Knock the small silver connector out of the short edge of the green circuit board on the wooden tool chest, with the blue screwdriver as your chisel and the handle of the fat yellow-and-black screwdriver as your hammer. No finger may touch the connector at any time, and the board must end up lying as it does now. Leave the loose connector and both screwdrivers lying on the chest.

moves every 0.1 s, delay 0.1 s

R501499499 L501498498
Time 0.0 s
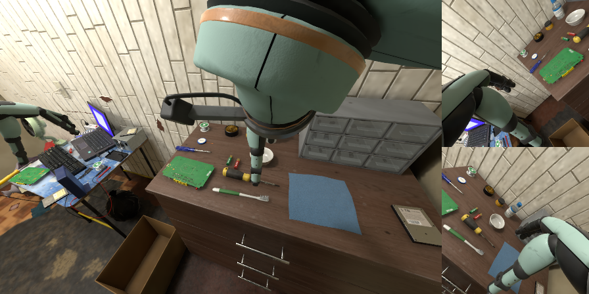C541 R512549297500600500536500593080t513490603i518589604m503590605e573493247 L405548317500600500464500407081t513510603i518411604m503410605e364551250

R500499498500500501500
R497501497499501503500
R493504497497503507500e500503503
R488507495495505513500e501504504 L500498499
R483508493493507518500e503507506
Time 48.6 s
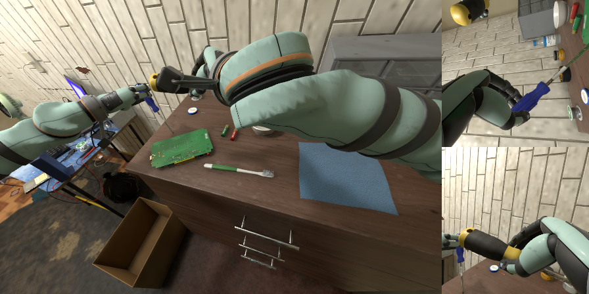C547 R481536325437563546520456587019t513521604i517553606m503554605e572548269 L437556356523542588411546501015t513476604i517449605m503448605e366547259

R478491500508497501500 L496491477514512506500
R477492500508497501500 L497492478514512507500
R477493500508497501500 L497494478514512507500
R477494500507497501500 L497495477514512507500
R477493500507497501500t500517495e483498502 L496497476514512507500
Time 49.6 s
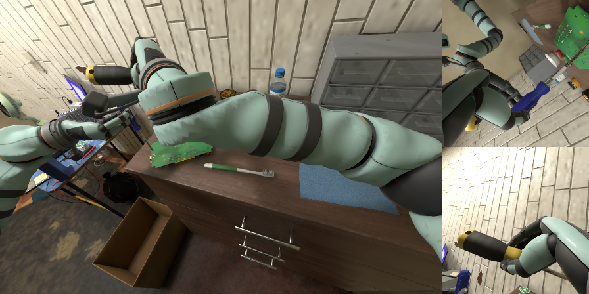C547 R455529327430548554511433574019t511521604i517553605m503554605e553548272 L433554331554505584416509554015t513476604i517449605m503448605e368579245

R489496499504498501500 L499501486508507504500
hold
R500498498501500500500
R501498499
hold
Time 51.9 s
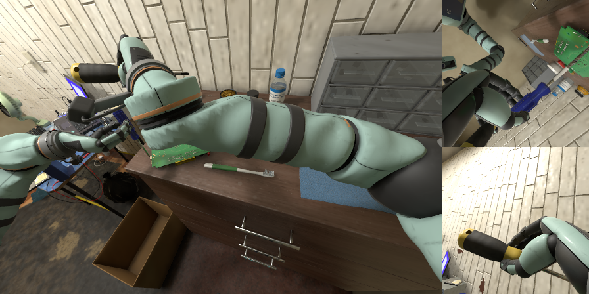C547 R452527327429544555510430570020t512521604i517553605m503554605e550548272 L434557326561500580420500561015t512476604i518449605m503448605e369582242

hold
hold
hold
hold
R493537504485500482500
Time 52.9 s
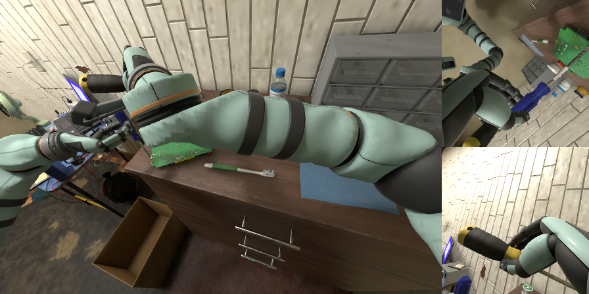C547 R452530326431550553507432573020t513521604i517553605m503554605e550545272 L434557325561500580420500561015t512476604i518449605m503448605e369582242

R500496498
hold
Rt501517496
R502496498501500501500
R501497499
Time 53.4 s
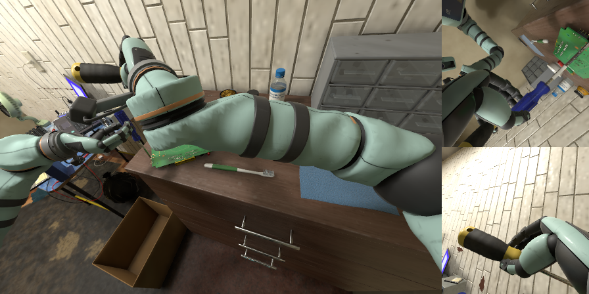C547 R452528326429545554510430571020t512521604i517553605m503554605e550547272 L434557325561500580420500561015t513476604i518449605m503448605e369582242

R499500501
R493523505492500490500
R491562506477500472500e487479499
R496543502484500479500e492482499
R504470495510500511500e506505500
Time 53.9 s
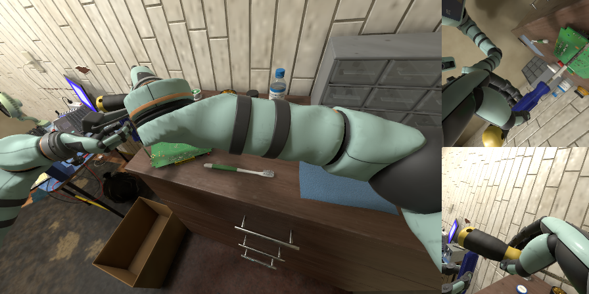C547 R449545329442569544496444583020t513521605i517553605m503554605e547543272 L434557325561500580420500561015t513476604i518449605m503448605e369582242

R510440492520500526500e510518501
R509464494512500516500
R503489498504500505500 L501498499
hold
R500498498
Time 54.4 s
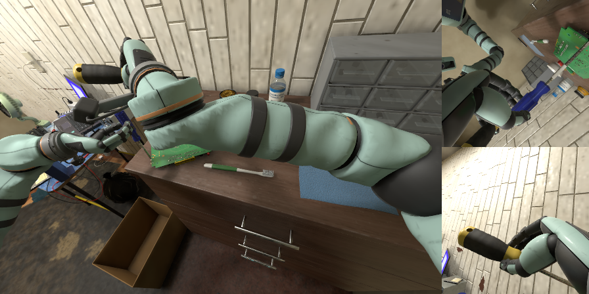C547 R451528327429545554510430571020t512521605i517553605m503554605e550547272 L434557326561501580420500561015t513476604i518449605m503449605e368582242

R504499497500500500500 L501493499
R511500497498501500500 L502485500
R518502497496502499500 L502485504497497498500
R524504498494503499500 L504490513492493495500
R526505498493503499500e520500499 L504493518488490494500
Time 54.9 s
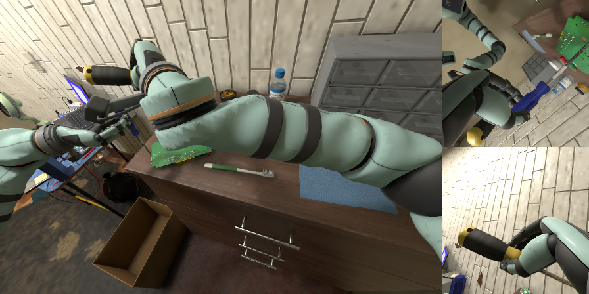C547 R457530327431548554511433574020t512521605i517553605m503554605e553548272 L435553328558502581419504558015t513476604i518449605m503449605e368580243

R526505498493503499500e520498498 L504494521487489494500
R526504497493503499500e520499497 L504494522488489494500
R527504497493503499500 L506497522488489493500
R527505497493503499500 L506499521487489493500
R526505498493503499500 L505498522487489494500t500485495
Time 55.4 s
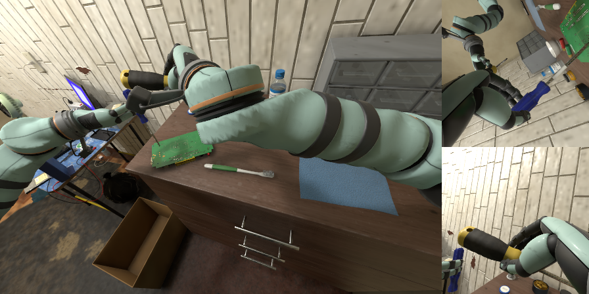C547 R472534326434556551515444581020t512521605i517553605m503554605e565549271 L437553341542518589411526537015t513476604i518449605m503449605e367573250

R526506498493503498500t501517495 L505500520487489494500
R525507497493503498500e519498495 L506504517487488493500
R524507497493503499500e518498495 L507505516487488493500
R524508498493503499500 L506504518487489494500
R523512498492503499500 L506505518487489494500
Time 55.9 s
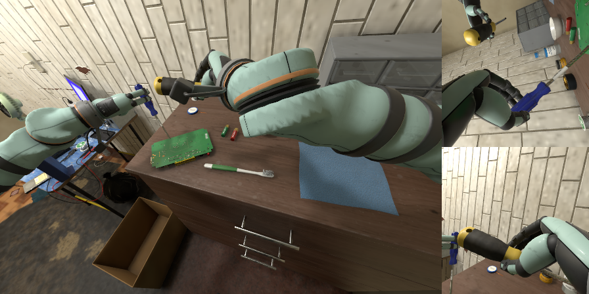C547 R485539325438563546519455587020t512521605i517553605m503554605e575549268 L440555352527536589410543509015t512476604i518449605m503448605e365557256

R522514499492504499500 L505506520488489494500
R521516499492504498500 L505506518487489494500
R518518498492503498500 L506507516487488494500
R516519497492503499500 L507507515487488494500
R516520499492504499500 L506507516487489494500
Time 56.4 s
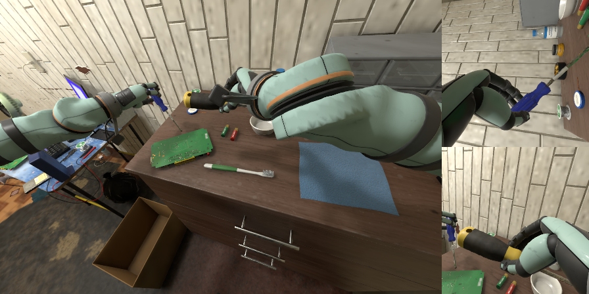C547 R496549324442571540524468592020t511521605i517553605m503554605e583551264 L442560363515555582417552480015t512476604i518449605m503448605e371535265

R514522500492504498500 L508510515487489493500
R511523499492503498500e506505497 L507511514487489493500t502485496i498511496m501506497
R509522499493503499500e505505497 L504510511487489494500
R508523499493503499500 L504511509488489494500
R507523499493503499500 L504511506488489494500
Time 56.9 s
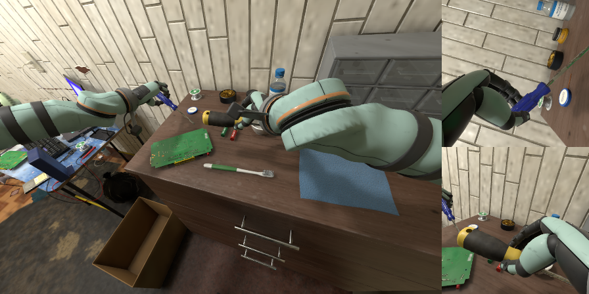C547 R503563324446577533530481594020t511521605i517553605m503554605e586554262 L445568371507573568431553450015t512476604i517449605m504449605e380526274

R507524499493503499500 L504511504487489494500
R507524499493503499500 L503511503487489494500
R507524499493503499500 L503512502487489494500
R507524499493503499500 L503512501487489494500
R507524499493503499500 L501515502488490494500e521489513
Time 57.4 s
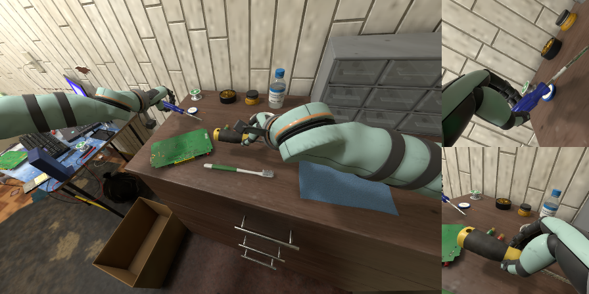C547 R506577324449582525535493594020t511521605i517553605m503554605e587560261 L447576373504587548450544425015t512476604i517449605m504449605e387522280

R507521499494503499500 L501515502488490494500e523488513
R505514500497502499500 L503514501487489494500e524491514
R502509500 L503514501489490495500
R500508498499500500500 L502513500492493496500
R500505498 L501509499495496498500t502484495i500510496m500504498
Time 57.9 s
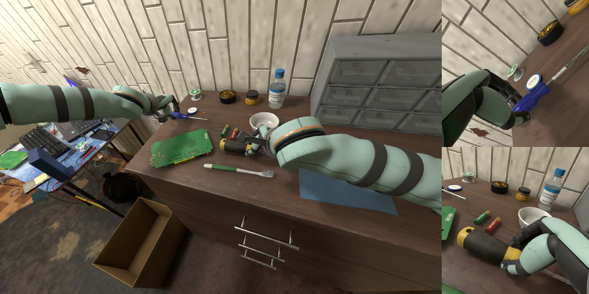C547 R509587324450584520538500593020t511521605i517553605m503554605e587564260 L447586374507596529469529409015t512476604i517449605m504449605e397517286

R501502498 L500507498
R501501498 L500505498500500500500
hold
Rt501509498i500495499m500498500 Lt501492498i500505498m500503499
Rt500499500i500499500m500499500 Lt500501500i500501500m500501500
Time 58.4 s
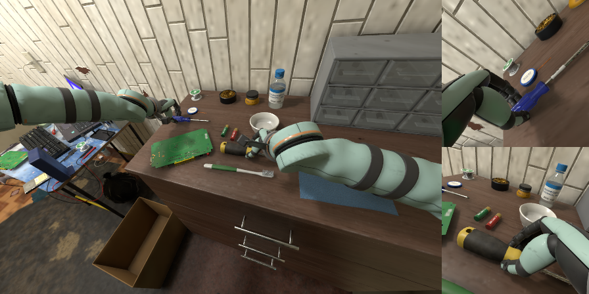C547 R509589324450585520538500593020t511521605i517553605m503554605e587565259 L447590374508596526472527408015t512476604i517449605m504448605e399518288

Ri500501500m500501500 Li500499500m500499500
Rt500498500i500501500m500502500 Lt500502500i500499500m500498500
Rt500499500i500502500m500503500 Lt500502500i500498500m500498500
Rt500498500i500503500m500503500 Lt500504500i500498500m500497500
Rt501493500i500510500m500508500 Lt500510501i500489500m500491500
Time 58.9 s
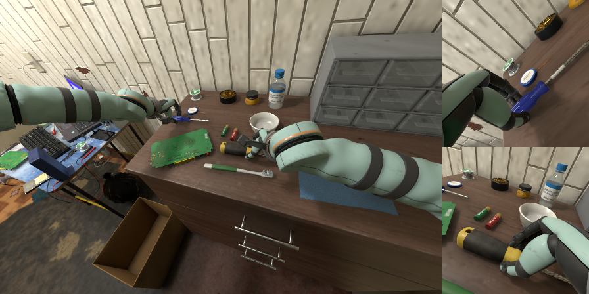C547 R509589324450585520538500593025t511518605i517555606m503557605e587566260 L447590374508596526472527408019t512477604i517446605m504446605e399518288

Rt501491500i500513500m500511500 Lt500512501i500490500
Lt501513501i501493500m500493500
Rt501496500 Lt501513500
Lt501512500
Ri501501500 Lt500512500
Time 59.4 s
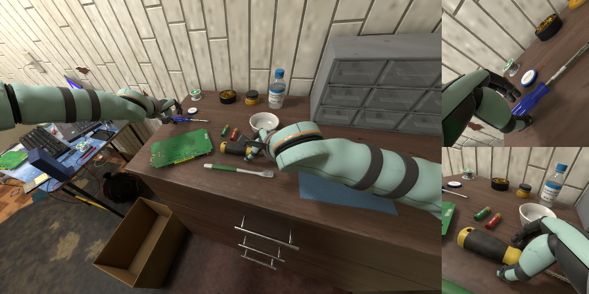C547 R509589324450585520538500593045t512510605i517568606m503568605e587566260 L448589374508596526472527408034t513484604i518437606m504437605e400518288

Lt500511501
Lt500511501
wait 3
Lt500510501
R500499500
hold
Lt500511500
hold
